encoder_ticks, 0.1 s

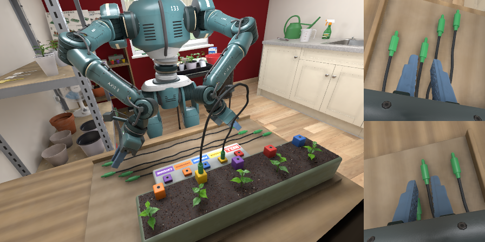R joints 82 21 -121 71 67 -87 -36, 527 -271 64, 7 -64 -77, -99 -11 0, 20. L joints 80 10 -119 70 77 -96 -19, 477 186 65, -7 64 -76, 99 11 0, 20. Torso joints 507. Base. Camera 984 -129 440, -84 17 -51, 24 97 -9
2983,2283,674,2860,2810,1059,1642,20,2963,2165,696,2841,2925,955,1831,20,507,0,0,2048

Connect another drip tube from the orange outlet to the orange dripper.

2973,2287,671,2848,2804,1071,1636,20,2956,2173,691,2843,2917,964,1831,18,507,0,0,2048
